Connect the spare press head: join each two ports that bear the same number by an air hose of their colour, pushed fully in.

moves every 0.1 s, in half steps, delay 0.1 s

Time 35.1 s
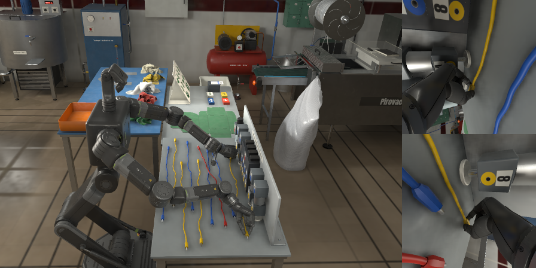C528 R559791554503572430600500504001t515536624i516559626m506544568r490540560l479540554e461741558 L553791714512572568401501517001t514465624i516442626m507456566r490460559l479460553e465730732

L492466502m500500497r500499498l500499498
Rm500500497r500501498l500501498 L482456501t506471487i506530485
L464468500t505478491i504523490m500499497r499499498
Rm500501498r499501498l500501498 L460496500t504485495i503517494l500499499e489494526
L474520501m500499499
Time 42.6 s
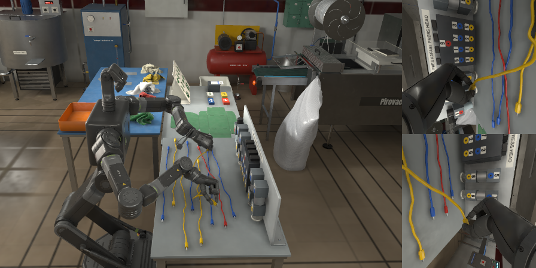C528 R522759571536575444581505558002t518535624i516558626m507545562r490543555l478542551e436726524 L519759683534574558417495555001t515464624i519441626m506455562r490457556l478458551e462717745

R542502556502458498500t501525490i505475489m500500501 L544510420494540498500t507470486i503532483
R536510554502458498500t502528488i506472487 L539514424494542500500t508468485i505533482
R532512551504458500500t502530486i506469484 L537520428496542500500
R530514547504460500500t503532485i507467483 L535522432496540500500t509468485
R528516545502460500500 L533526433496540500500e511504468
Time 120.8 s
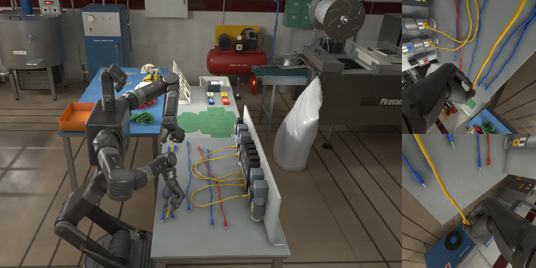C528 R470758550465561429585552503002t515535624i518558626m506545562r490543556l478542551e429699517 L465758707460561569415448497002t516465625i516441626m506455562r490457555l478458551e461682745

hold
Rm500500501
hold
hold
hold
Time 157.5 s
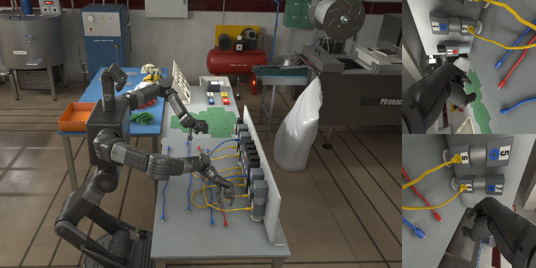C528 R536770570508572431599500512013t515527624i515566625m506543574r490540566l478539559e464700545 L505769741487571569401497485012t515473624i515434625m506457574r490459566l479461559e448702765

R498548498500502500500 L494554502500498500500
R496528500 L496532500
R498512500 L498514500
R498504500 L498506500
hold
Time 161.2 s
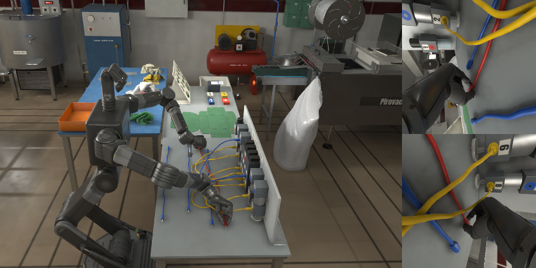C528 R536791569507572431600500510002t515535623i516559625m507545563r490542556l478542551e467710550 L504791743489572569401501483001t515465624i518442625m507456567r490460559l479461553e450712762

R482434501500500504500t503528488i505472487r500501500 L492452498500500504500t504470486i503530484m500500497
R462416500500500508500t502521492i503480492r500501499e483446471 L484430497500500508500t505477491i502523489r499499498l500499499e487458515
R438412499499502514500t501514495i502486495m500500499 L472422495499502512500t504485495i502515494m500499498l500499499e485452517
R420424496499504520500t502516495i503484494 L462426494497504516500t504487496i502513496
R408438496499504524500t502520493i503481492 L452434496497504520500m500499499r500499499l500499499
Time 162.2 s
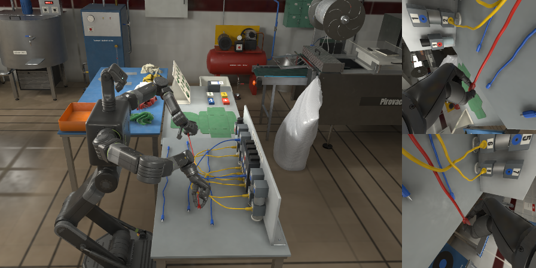C528 R498763568483569430595530507002t515535624i516559625m507545563r490543555l478542551e453693533 L483763740473569568405472491002t516465623i519441625m507455562r490457556l478458550e439697772

R390480491499504528500e469486477 L426476497497506530500t503470486i503530484e475484513
R390484491497504528500e473492479 L424480497497506530500e477488515
R400488492497504526500e477498483 L430486495499506526500
R418490494499504522500 L444488495499504520500
R444496495499502516500 L462494498499502514500t504474488i505527486
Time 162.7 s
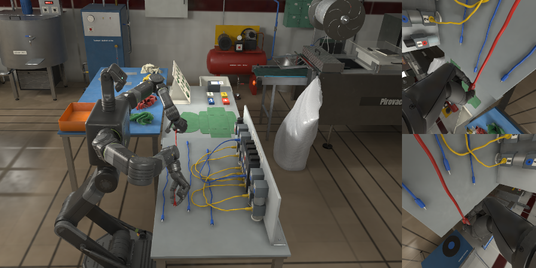C528 R475759566469563429588548504002t515535624i516558625m507545563r490543555l478542551e447691528 L467759739463563568412452496001t515465623i516442625m507455562r490457556l478458550e434695775

Lt503481493i503520492r500500499
R494500500 L496498500t503488496i502513495
Lt502488496
hold
hold
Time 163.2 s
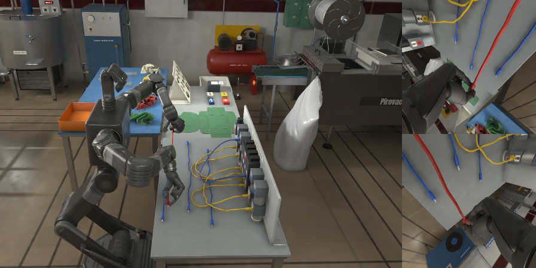C528 R470759566465561429585552503002t515535624i516558625m507545563r490543555l478542551e445691527 L463758739460561568414448497002t516466624i516441625m507455562r490457555l478458550e433695775

hold
L500500500
R502500500 L502502500
hold
hold
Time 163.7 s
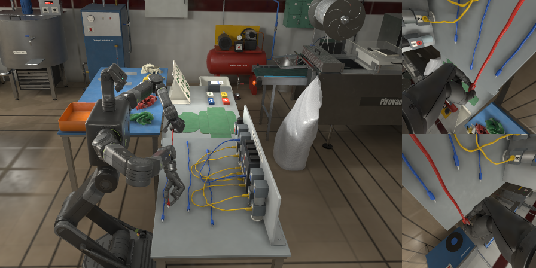C528 R470759566465561429585552503002t515535624i516558625m507545563r490543555l478542551e446691527 L464759739460561568414448497002t516466624i516441625m507455562r490457555l478458550e433695775

hold
hold
hold
hold
hold
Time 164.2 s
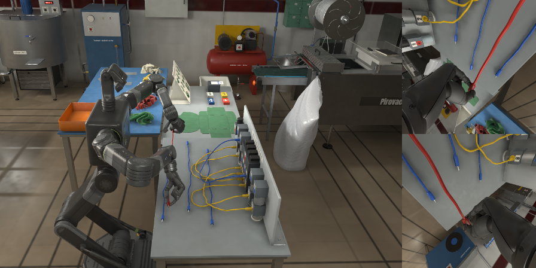C528 R470759566465561429585552503002t515535624i516558625m507545563r490543555l478542551e446691527 L464759739460561568414448497002t516466624i516441625m507455562r490457555l478458550e433695775

R502520502500500496500 L502520502500500496500
R506544502500500492500 L506544504500500492500
R508570504501500484500 L508568506501500484500
R510582506501500476500e523538513 L510580506499500478500e504534498
R506578506501500470500e521540513 L506578506499500472500t501485495i502515494e502536498
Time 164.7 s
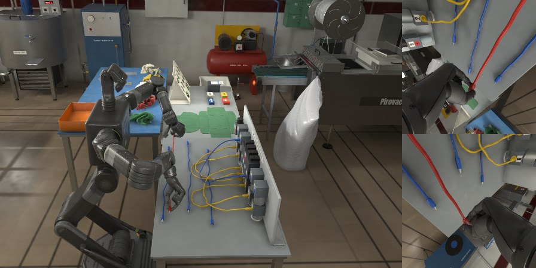C528 R472772567472565429590543503002t515535624i516558625m507545563r490543555l478542551e449697529 L465771740466565568410457496002t516466624i516441625m507455562r490457555l478458550e434701775

R502566504501500468500e516540511 L502566504501500468500t502482493i503518492r500500501e502534502
R498552502502500466500e510540506 L498554502502500466500t502479492i504521491e500536500
R496542500502500466500 L496544500502502464500t502480493i503520492e500534498
R494538500502500466500e500548500 L496538500502502464500t501487496i498513495r499499499
R494540500501498468500e496558500 L494538498500500466500t506489496i493513494e496542498
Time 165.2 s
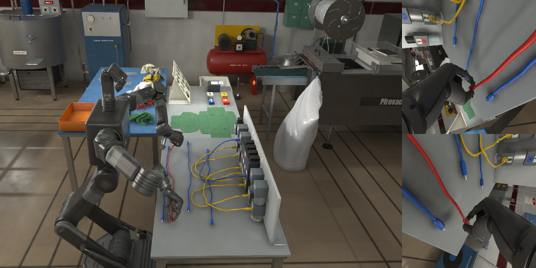C528 R472784567489570430598519503002t515535624i516558625m507545563r490543555l478542551e452705531 L466784741484570569402481496000t511464623i521442625m507455562r490457556l478458550e434708775

R496532500501500474500e492552500 L496530498499500474500t508488496i501514495e494542500
R498522500501500480500e492538500 L498522500501500482500i502513495e494534500
R500512502501500486500e492526498 L500512502501500488500e492524500
R500508500500500492500e492518498 L500508500500500492500t501485495e492518502
hold
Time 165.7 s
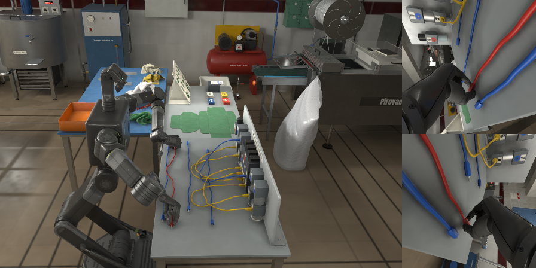C528 R472791567503572430600500504002t515535624i516558625m507545563r490543555l478542551e450717531 L466791740497572569400500496003t517466624i516442625m507455562r489456555l478458550e433717775

hold
Lt503483494i503516494
Lt502486496i502513496
hold
Rt502517494i503484494 Lt501493498i501506498
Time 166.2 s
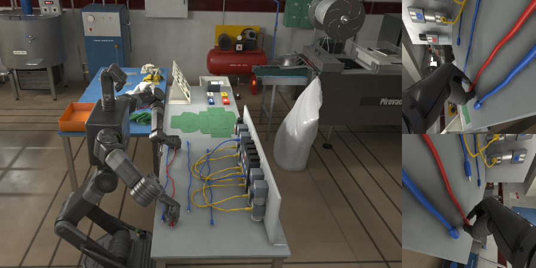C528 R472791567503572431600500503002t515535624i516558625m507545563r490543555l478542551e450717531 L466791740497572569400500496003t516466624i516441625m507455562r489456555l478458550e432718774

R500500500500500500500t500499500i500499500 Lt500501500i500500499
Ri500501500 Li500499500
Rt500499500i500502500 L500498500t500502500i500499500
Rt500499500i500502500 Lt501502500i500499500
R500498498t500498500i499503500 Lt501503500i500498500
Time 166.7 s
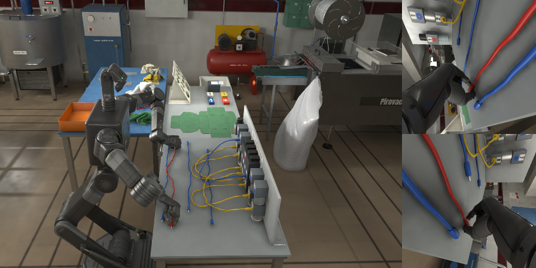C528 R472791567503572431600499503006t514532624i516560625m507545563r490543555l478542551e450718531 L466791740497572569400500496006t515469624i516439625m507455562r489456555l478458550e432718775

R502492500500500504500t500495500i499506500m500498503r500498502l500498503 L502492500500500504500i500497500
R502484500499500512500t501495500i500507500m500499504r500498506l500499503 L504482498499500512500t500502500i500498500
R506468500499500522500t501497500i500503500m500499507r500499505l501498506 L506466498499500522500i500498500m500501503r500502502l500501502
R510452498499500530500r500499507l501499503 L510450498499500532500t499501500i499498500m500501506r500501504l500501503
R518430501498500534500m499500503 L520428499498500536500m500500506r500502507l501502506
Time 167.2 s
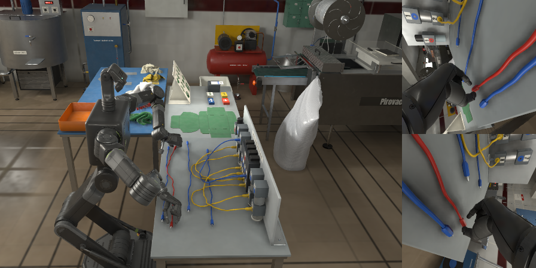C528 R473787567495571430599510504013t515528624i515567625m507544568r490541560l478540555e449715530 L467787740490572569401490496010t516471624i516436625m507456564r489457556l478459551e432715775

R526414503500500534500m499500502r500499505l500500502 L530410495498500534500m500500504r501502505l501501503
R536404504499500528500m500500502r500500502e500438496 L540400494499500524500t500501500i500499500r501503504l500501502e512444497
R544400504499502518500m500500502r500500502e504440502 L546400492499502514500m500500502r500502503l501501503e514448493
R548402506500502506500m500500502l500500502e504448506 L552402492500502502500r500500502e514456491
R554402506500502496500m500500502e502454508 L558404491500502494500m499500502r500500502l501501503e517460489
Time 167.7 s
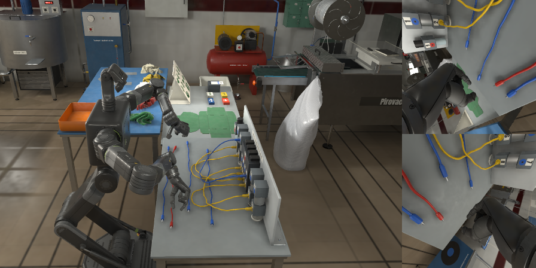C528 R482762568479568430595532503013t515528624i515566625m506544572r490540566l478540558e448698528 L477761739476569569405469497012t515472624i515434625m507456570r490461564l479461557e434700775

R560410507499500488500m500500502 L566412491501502486500m499500502l500500502e517466489
R570416507499500482500m500500502 L577418489501502482500m500500502r500500502e523468485
R580436508501502478500l501499501 L585438488499502478500m500500502r500499501e527476479
R592462508501502476500 L595464484501502476500m500500502e537486474
R592500508501500476500 L597502484501504476500m500500502
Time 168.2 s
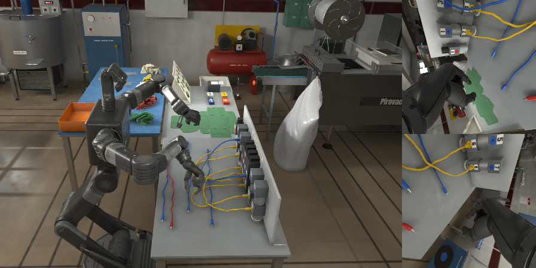C528 R498745570487571430598519502013t515528624i515566625m506543574r490540566l478539560e450691531 L495745736486571569402482499012t515472624i515434625m506456572r490460566l479461559e439694772

R588538510499500476500 L595536486501504478500m500500502
R572570507499500478500 L579566490501502482500
R552590506501500482500e531542527 L558588493501502486500
R532602503501500488500e525546523 L538602494501502488500
R518608503500500492500e523548523 L522610495
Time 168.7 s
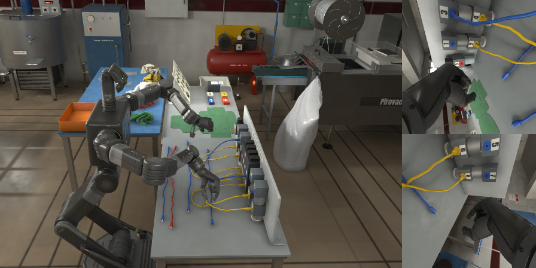C528 R518762572499572430600502501013t515528624i515566625m506543574r490540566l479539560e460699539 L516761733499572569400498500012t515472624i515434625m506456574r490460566l479461559e450702763

R508598500 L510602496500502494500
R504576500 L504580500e513536485
R500552502 L500554500
R498530500 L498530500
R498512500 L496514500
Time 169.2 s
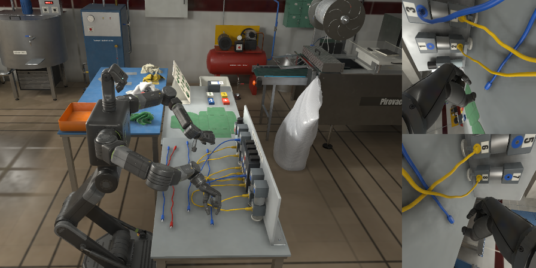C528 R520779572500572430600500501013t515528624i515566625m506543574r490540566l479539560e463708543 L518779733501572570400500501012t515472624i515434625m506456574r490460566l479461559e453710759

R498504500
R498500500 L498500500
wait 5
R498496500
hold
L498496500
hold
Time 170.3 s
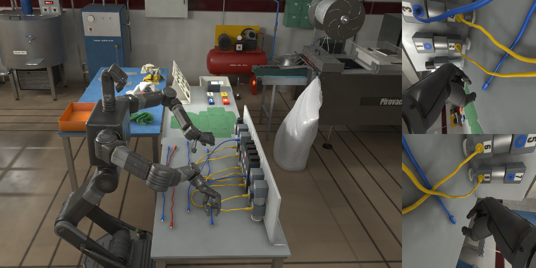C528 R520780572501572431600500501013t515528624i515566625m506543574r490540566l479539560e462708543 L518780733501572570400501501012t515472624i515434625m506456574r490460566l479461559e453711759

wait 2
R498508500 L496510500
R496520502 L496522500
R496536502500498498500 L496538500
R496544502 L498544500
R498542500 L498542500500498502500
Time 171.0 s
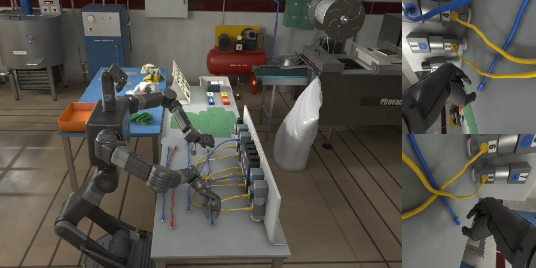C528 R520785572502572430600500502013t515528624i515566625m506543574r490540566l479539560e463710543 L518785733501572570400500501012t515472624i515434625m506456574r490460566l479461559e453713759

R498530500 L498528498
R498516500 L498516498
R498508500 L498508500
R498502500 L498504502
hold
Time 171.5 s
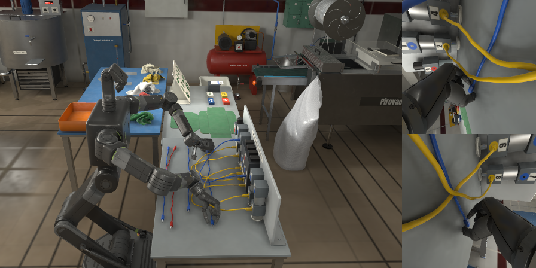C528 R520791572502572430600499502012t515528624i515566625m506543574r490540566l479539560e463715545 L518791733500572570400500500012t515472624i515434625m506456574r490460566l479461559e454717757

hold
Rt501502500i500498500 Lt501495499i501505499
Rt501504500i500496500 Lt501484496i502516496m500500497r500500498l500500498
Lt503473491i504527490r500500497l501500497
Rt500505500i500495500 Lt503471488i505528487m500500497
Rt501504500i501495500 Li505527487m500500497r500500497l501499497
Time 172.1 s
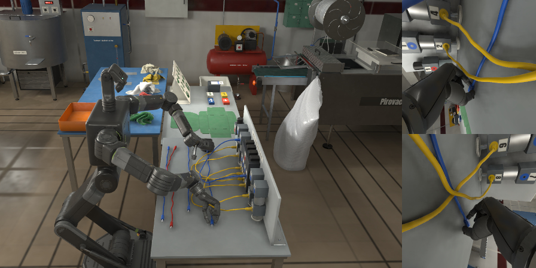C528 R520791572502572430600499502009t514530624i515564625m506543574r490540566l479539560e463715545 L518791733500572570400500500001t515465623i516440624m506456572r490460564l479461558e454717757

Rt501504500i501495500 Lt504473488m500500497r500500497
Rt501504500i501494500 Li505527487m500500497l500500498
Rt501500500 Lm500500497r500500497l500500498
Rt501511496i502486495m500500499r500500498l500500499
Rt503524490i505475488m500500497r500500497l500500497 Lm500500497r500500497l500499498
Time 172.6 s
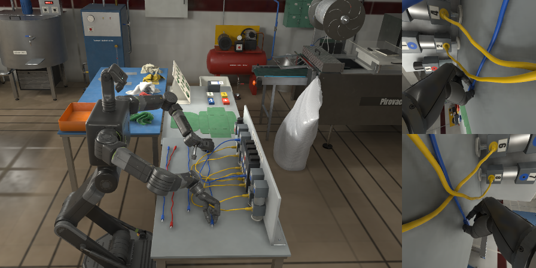C528 R520791572502572430600499502004t515533625i515560627m506543574r490540566l479539560e463715545 L518791733500572570400500500000t515464623i516441624m507456567r491460560l479460554e454717757

Rt504533484i506468483l501500497
Ri506470484m500500497r500500497 Lm500500497r499499498l500499498
Rt504532485i506470484m500500497r500500497l501501497
Ri506469484m500500497
Rm500500497r500500497 Lm500499499r500499499l500499499
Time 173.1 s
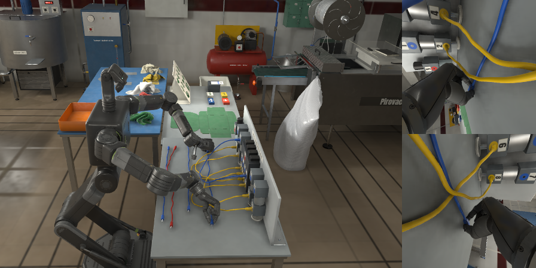C528 R520791572502572430600499502001t515535624i516558625m506544570r490540562l479539556e463715545 L518791733500572570400500500000t515464623i516441624m507456564r490459557l478459551e454717757

Rm500500497r500500497l500500498
R496488502e502488500 L496486500e500488502
R494464502m500500497r500501497l500500498e498476494 L492462498r500498499e498474508
R486434501500500502500t504529487i505472486m500500497l500501498e493462484 L482432495500500504500t504476490i504525489e493460516
R468414503500500508500t503521492i503479491r500501498e485454475 L464414494500498510500t503484494i502517493m500499499e487454523
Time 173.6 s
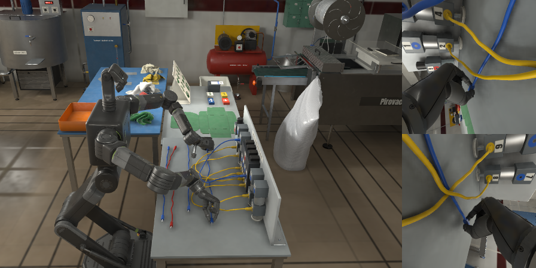C528 R519785573502572431600500502001t515535624i516558625m507544565r490540558l479540552e463711543 L517785732499572569400499500001t515464623i516441624m507455563r490457556l478458551e454713758

R448410502499498516500t502514495i502486495m500500497r500501498e479450471 L442408493499498516500t502491497i501511496e481452527
R432416501499498522500t503516494i503484494m500501498l500501499e477454471 L424416493499498522500t502487496i502514495e475454529
R420430498499500526500t502520493i504481492r499502499e475462473 L410430494501498528500t502484494i503518493e475462527
R410444496499500530500t501523491i504477490e475468475 L404444496501498530500t502480492i504521491e477470521
R404456496499500532500t501526489i504474488 L398456495501496532500t502477490i505524489m500501501e479476519
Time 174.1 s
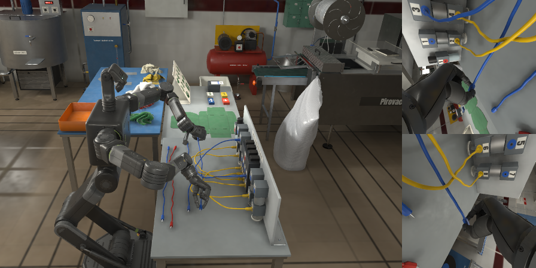C528 R501766573489571430598518503002t516535624i519559626m507545562r490542556l478542551e457700536 L497766731485571569402480499002t517464623i516440624m507454562r490457556l478458551e448703765

R402464496498500534500t502529487i503471485r500501500 L396464495499496532500t502474488i505526487e479480517
R398470495498500536500t505531485i503468483 L392470495498496534500t502473487i505528486e479482517
R396478495498500536500 L392478495500498534500t503472487i506529486e485466511
R404484496499500532500t508531485e486480489 L400484496501498532500e492454502
R422488497499500526500i506469484e490476496 L418488496501496526500e494452496
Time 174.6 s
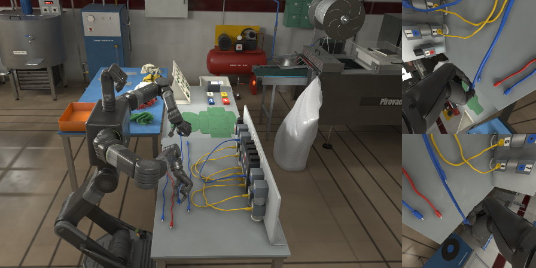C528 R478760572472565429590543504001t513536624i516559625m507545562r490543556l478542551e452697531 L473760730467565569410457498001t516464623i516441624m507455563r490457556l478458551e444698768

R450492498499502518500 L444492495499496518500e498464496
R476498499 Le500482498
R494500500t503524490i504475489 L494500500t502475489i505526488
Rt502516494i503483493m500501499r500501499l500501499 Lt501483494i504519493m500499499
Rt501514495i502485494 Lt500489497i502513496
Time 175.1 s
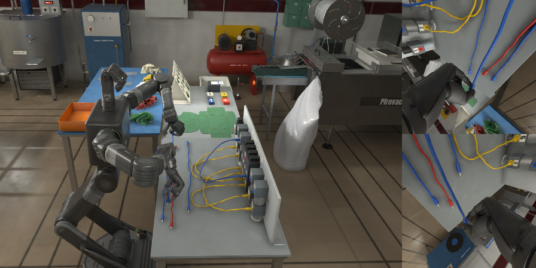C528 R469759571465562429585552503002t516536624i517559626m507545562r490543556l478542551e450693531 L464759729460561568415448497001t516464623i517440625m507455563r490457556l478458551e443691768

hold
Rm500499501l500500501
Lm500500501
hold
hold
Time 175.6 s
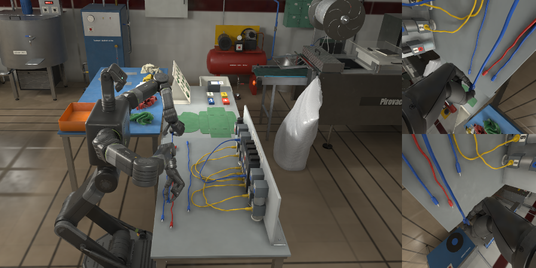C528 R469759571465562429585552503002t516535624i516559625m507545563r490544555l478542551e450693531 L464759729459561568415448497002t515465624i516441625m507454562r490457556l478458551e443691768

hold
hold
L498498500
hold
hold
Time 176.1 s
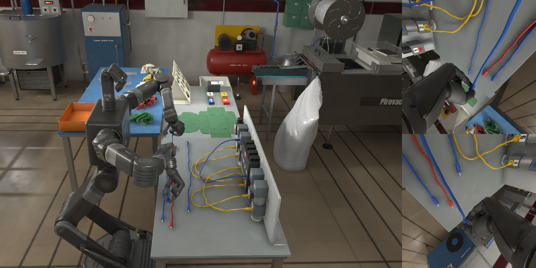C528 R469759571465562429585552503002t516535624i516559625m507545563r490544555l478542551e450693531 L463759729459561568415448497002t515465624i516441625m507454563r490457556l478458551e443691768

hold
hold
R512492507502492494500 L514492491498508496500
R528484511506484490500 L531484479494516490500
R547476518509476484500 L551474468493524484500
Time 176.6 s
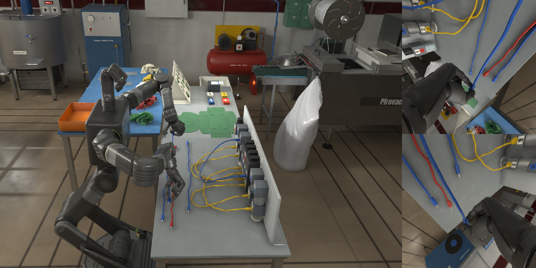C528 R472758573471564429587549509002t516535624i516559625m507545563r490544555l478542551e450693530 L467757727465564569413450502002t515465624i516441625m507454563r490457556l478458551e443690767

R561470523511470482500 L562470461491530482500
R567468527511466480500 L568470457489532479500e506480490
R567468527511466480500t501516495i503483494 L570472457489534479500
R567468525513466481500t501519493i503480492r500499501 L570472457489534479500t502484494i503516494
R567468525513466481500t501516495i502483494e481490487 L570474457489536479500t502481492i503519492
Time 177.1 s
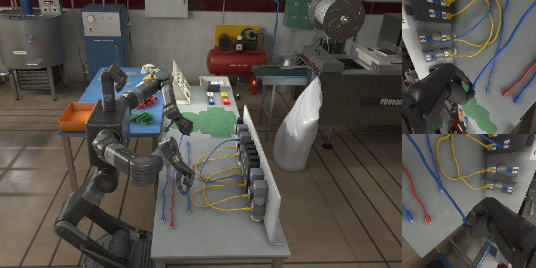C528 R490751579501573431587533537002t516535624i517559625m507545563r490544555l478542551e448691529 L485751717495573568411466530002t515465624i516441625m507454563r490457556l478458551e445686765

R565472525513464481500t502520493i503480492 L568476457489536481500t502478491i504522490
R565474527511464482500t502523491i504477490 L568480457489536481500t503475489i505525488
R565476527511464484500t503526489i505474488 L568482457489536481500t503473488i505528486
R565476527511464484500t503528487i503471485 L568486457489536483500t504472487i504529485e502506500
R563478525513464485500t505531485i503468483 L566490457489538485500t505472486e502502498
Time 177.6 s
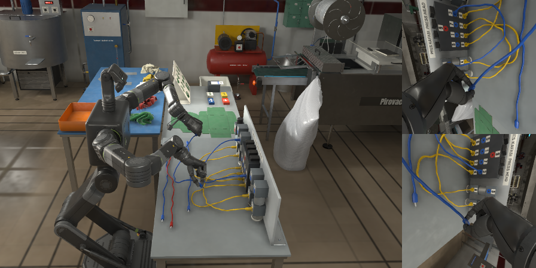C528 R506745585529576442576518562001t514536624i517559626m507545563r490543556l478542551e445691527 L502747706524577559419482556001t514464623i517441625m507454563r490457556l478458551e446687764

R561480525513462487500 L566492457491538486500
R561482525511462488500t506531485 L564496455491538488500
R561486527508460490500 L562502455490540490500
R557490527508460492500 L560510455490540492500
R553496526508460494500 L558518457492540494500
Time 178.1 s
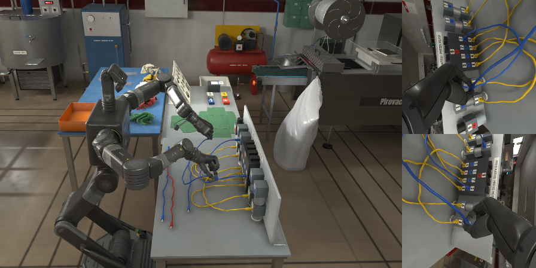C528 R525741593554576465550505587001t515536624i516559625m507545563r490543556l478542551e443693525 L521746693551577539444495583001t515464623i516441625m507454563r490457556l478458551e449690763

R551500526506460498500e515490513 L554526454494540496500
R549504526504460500500 L552534454496542500500
R551504526502460500500 L552540454496542502500e536498462
R551510526502460500500 L554542456496540502500
R553512524502464498500 L554540462496534500500
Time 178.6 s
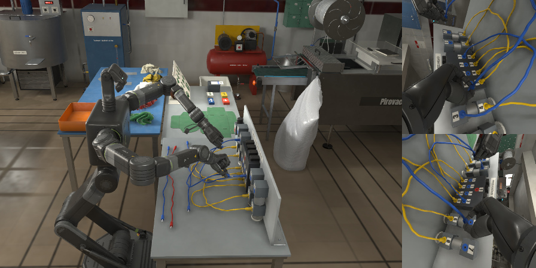C528 R538743601562577488518501598001t515536624i516559625m507545563r490543556l478542551e450691531 L536755680561578516476498597001t515464623i516441625m507454563r490457556l478458551e457691754

R553518520502470500500 L555540468498528500500e538524452
R551518518502474500500 L555532472498524498500e532564465
R549520516500480500500 L549532480498520500500e523586475
R545518514500486498500 L543528488498514500500
R532514507500492498500t505524490i504475489r499501499 L530520495
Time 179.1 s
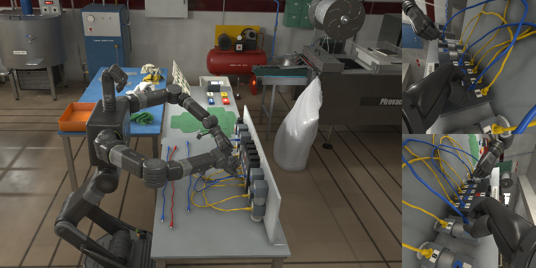C528 R551748605563578501499500600001t515536624i516559625m507545563r490543556l478542551e458699537 L549763674562578504494500600001t515464623i516441625m507454563r490457556l478458551e463700746

R516510503t504516494i502483493m500501499l501500499 L516512499500504498500t505475489i505526487
R506502500t504514495i502485494 Lt504483494i503519492m500500499
R500500502500500500500t503514495 L498500500t503489497i502512496
hold
hold
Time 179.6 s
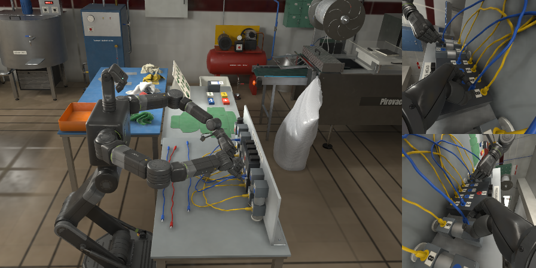C528 R555750606563577503496500600003t517535624i516559625m507546562r489544555l478542550e462702541 L552766673563578502496500600002t516465624i516441625m507454562r490457556l478458551e465707743

Lm500500501
hold
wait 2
R506498498500494500500t500515495i502485495m500499501l500500501 L508498502500500504500
R514498499500488498500 L514498501500502508500
R516500501500490498500 L516500499
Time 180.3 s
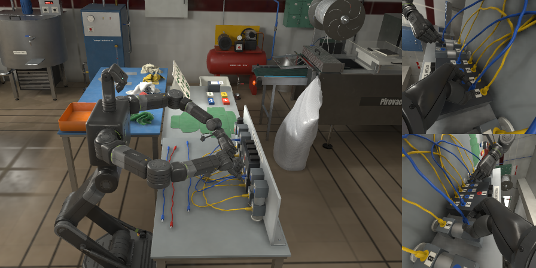C528 R556750605563577504494500600002t516535624i516559625m507545562r489544555l478542551e463704543 L554766673562579502496500600002t516465624i516441625m507454563r490457556l478458551e466709741

R514500501 L512500501500502504500
R510496500 L510496502
R508496500500498500500 L508496502
R510496500 L510496504500502498500
R514498501500496498500 L514498505500504498500
